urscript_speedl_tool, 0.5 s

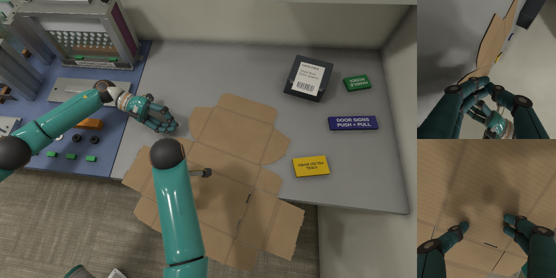R -125 704 174, 0 100 -5, 8 -5 -100, 60, tips 0 -40 146, 12 38 147, -12 37 146. L -169 673 366, 87 28 -40, 40 -87 29, 0, tips 0 5 144, 12 -3 146, -12 -3 145. Base. Camera 1505, -8 90 42, 100 8 0

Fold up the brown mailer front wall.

speedl(in_tool([-0.032, 0.069, -0.048, 0.51, 0.00, 0.00]), a=5) # right
rq_move(182) # right
set_thumb([0.000, 0.021, -0.002]) # right
set_index([0.000, -0.018, 0.001]) # right
set_middle([0.000, -0.018, 0.000]) # right
speedl(in_tool([0.000, 0.000, 0.000, 0.00, 0.00, 0.00]), a=5) # left
rq_move(255) # left
set_thumb([0.000, 0.000, 0.000]) # left
set_index([0.000, -0.002, 0.000]) # left
set_middle([0.000, 0.000, 0.000]) # left
set_base([0.000, 0.000, 0.000])
